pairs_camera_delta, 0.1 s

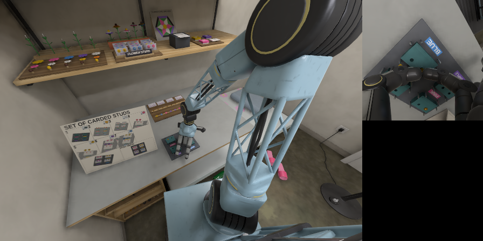R 38 142 811, -3 75 66, -30 63 -72, 0, tips 0 -14 158, 30 115 164, 0 10 160, -30 118 163. Base. Camera 1496, 0 -69 -72

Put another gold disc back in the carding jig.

position x=+0 y=+2 z=+2 rotation rx=+0.1 ry=+0.0 rz=+0.0 grip=-1 thumb thumb_x=+0 thumb_y=+1 thumb_z=+0 index index_x=+0 index_y=+0 index_z=+0 middle middle_x=+0 middle_y=-1 middle_z=+0 ring ring_x=+0 ring_y=+2 ring_z=-2 | base forward=+0 left=+0 turn_left=+0.0
